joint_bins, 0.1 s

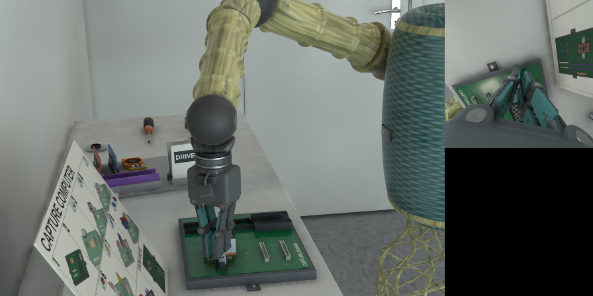R joints 116 -17 65 72 -54 -70 21, 655 399 75, 0 0 -100, 82 -57 0, 7. Torso joints 520. Camera 766 1522 626, -11 -94 -31, -99 12 -3

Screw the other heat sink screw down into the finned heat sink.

126 129 129 128 126 128 129 1 129
